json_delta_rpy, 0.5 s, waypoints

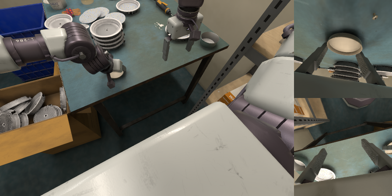R 426 -335 136, 0 0 -100, 0 100 0, 104. L 569 -97 17, 48 -29 -82, 52 86 0, 82. Camera 113 -33 505, 43 -23 -87, -46 -89 0

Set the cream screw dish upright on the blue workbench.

{"right": {"position": {"x": 0.0, "y": 0.4, "z": 0.2}, "rotation": {"roll": -0.1, "pitch": -0.1, "yaw": 0.0}}, "left": {"position": {"x": 0.3, "y": -0.2, "z": -3.2}, "grip": 0.74}}
